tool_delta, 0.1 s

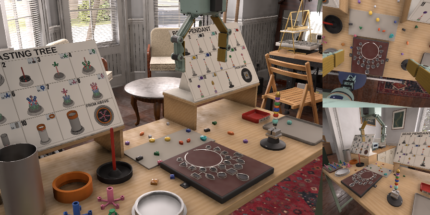R 124 246 1048, 1 100 0, 76 -1 65, 176. Base. Camera 559, -1 34 94, 100 2 0

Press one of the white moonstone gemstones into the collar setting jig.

R528470489501500500501 B500500500
